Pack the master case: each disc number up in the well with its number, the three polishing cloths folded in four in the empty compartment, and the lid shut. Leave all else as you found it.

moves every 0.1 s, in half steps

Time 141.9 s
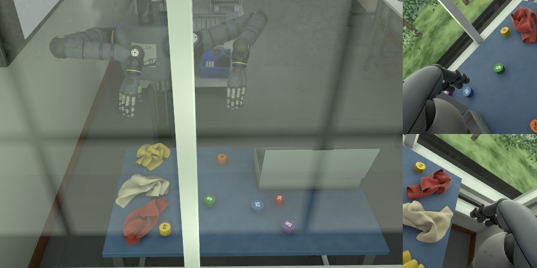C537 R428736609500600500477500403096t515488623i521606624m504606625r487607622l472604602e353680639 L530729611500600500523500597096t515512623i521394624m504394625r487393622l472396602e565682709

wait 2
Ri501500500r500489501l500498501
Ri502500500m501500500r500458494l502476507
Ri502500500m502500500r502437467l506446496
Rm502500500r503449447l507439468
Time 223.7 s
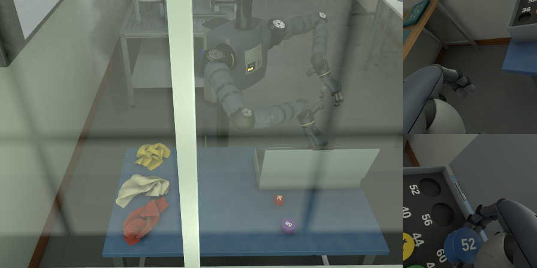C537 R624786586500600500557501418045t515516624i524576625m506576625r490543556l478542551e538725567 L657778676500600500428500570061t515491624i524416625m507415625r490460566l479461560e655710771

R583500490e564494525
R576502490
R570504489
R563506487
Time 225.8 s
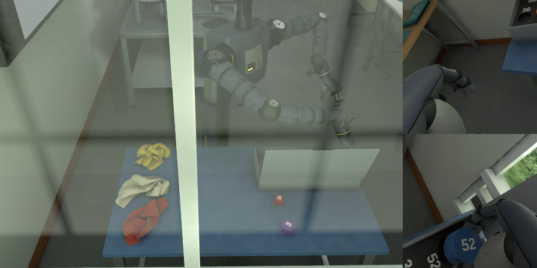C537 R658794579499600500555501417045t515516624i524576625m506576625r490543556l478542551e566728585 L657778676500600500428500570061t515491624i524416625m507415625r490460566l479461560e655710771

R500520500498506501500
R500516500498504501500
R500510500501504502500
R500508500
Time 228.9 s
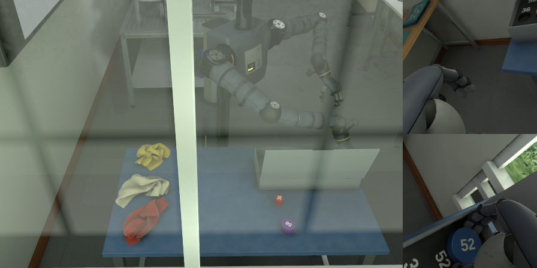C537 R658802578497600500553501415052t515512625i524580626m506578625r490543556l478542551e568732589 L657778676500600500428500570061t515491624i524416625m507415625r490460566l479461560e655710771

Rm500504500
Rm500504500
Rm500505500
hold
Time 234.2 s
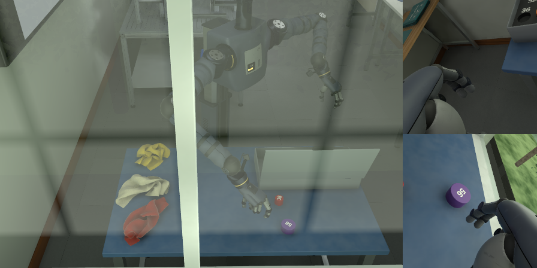C537 R549798519500600500587500451076t515501625i524592625m506593626r490540566l479539560e471712570 L657778676500600500428500570061t515491624i524416625m507415625r490460566l479461560e655710771

R558510455500484500500
R561510467500486500500
R563508479498490501500
R564508489498494499500
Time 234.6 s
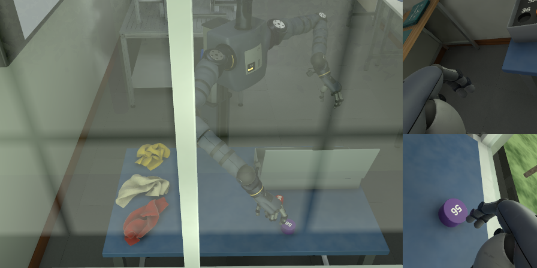C537 R564801511500600501592500461076t515501625i524592625m506593626r490540566l479539560e485718565 L657778676500600500428500570061t515491624i524416625m507415625r490460566l479461560e655710771

R565508495498496499500
R565508499500496500500
R559506501
R549506502498498501500
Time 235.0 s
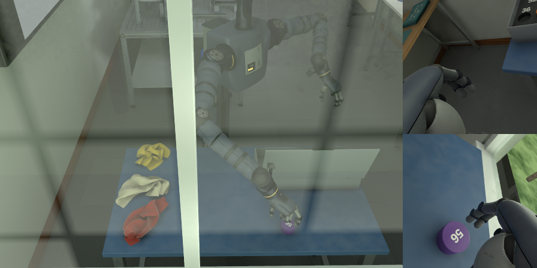C537 R577802511500600501593500463076t515501625i524592625m506593626r490540566l479539560e496722562 L657778676500600500428500570061t515491624i524416625m507415625r490460566l479461560e655710771

R536504502
R525502501
R513500500
hold
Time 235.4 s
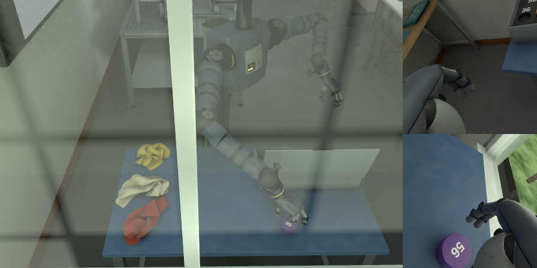C537 R582803511500600500593500463076t515501625i524592625m506593626r490540566l479539560e501723562 L657778676500600500428500570061t515491624i524416625m507415625r490460566l479461560e655710771

hold
hold
R498508501t500501500i499499500
R498516501t500508500i499496500m500496499r500500499l500501498
R498524501t500502500i500499500m500499499r500500499l500501500
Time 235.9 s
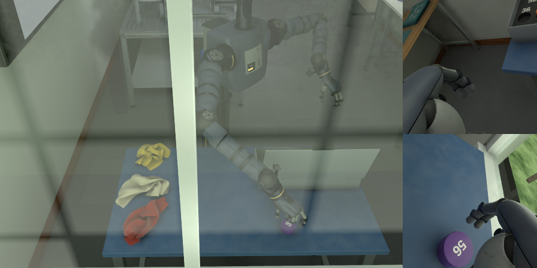C537 R581805511500600500593500463070t515505625i523590625m506591625r490540566l478539559e501724562 L657778676500600500428500570061t515491624i524416625m507415625r490460566l479461560e655710771

R498528501t500510500i500495500m500495499r500500498l501500499e511512501
R498530501t500499500i500499500m500499500r500500501l501500501e511512503
R498524499r500500501e507512504
R500518500e507512502
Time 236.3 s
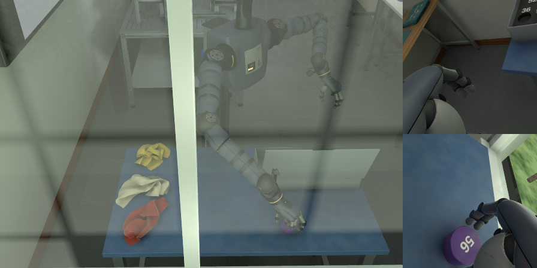C537 R581810511500600500593500463067t515507625i524588625m506589625r490540566l479539560e503727563 L657778676500600500428500570061t515491624i524416625m507415625r490460566l479461560e655710771

R500512500i500501500e506508500
R501506502500498500500
R500502500
R500500500
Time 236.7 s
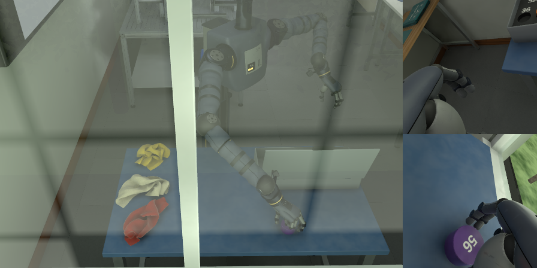C537 R581812511500600500593500464069t515505625i524589626m506589625r490540566l479539560e504728563 L657778676500600500428500570061t515491624i524416625m507415625r490460566l479461560e655710771

hold
Rt500503500i500496500m500496500
Rt500511500i500489500m500488500
Ri500489500m500488500
Rt500510500i500490500m501494500
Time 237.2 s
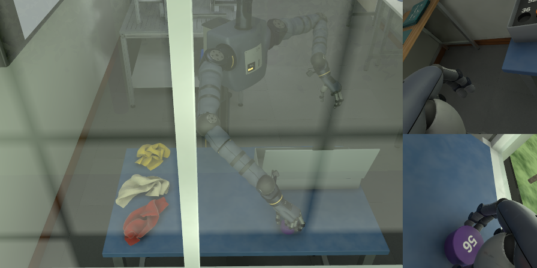C537 R581812511500600500593500464052t515512625i524580626m506580625r490540566l479539560e504728563 L657778676500600500428500570061t515491624i524416625m507415625r490460566l479461560e655710771

Rt500498500i500500499m501500500
Rt500507499i500497499m500497499r500500499l500500499
Rt501515498i499494499m500492498r500500497l500500497
Rt501522496i499490499m499490497
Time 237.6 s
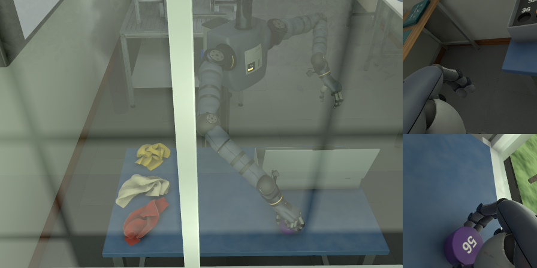C537 R581812511500600500593500464051t515514625i524579625m506579625r490540565l479539559e504728563 L657778676500600500428500570061t515491624i524416625m507415625r490460566l479461560e655710771

Rm500490498r500500497l501500497
Rt501522496i499488499m500488498r500500497l501500498
Ri499487499l501500498
Rm500487497r500500497l500500498
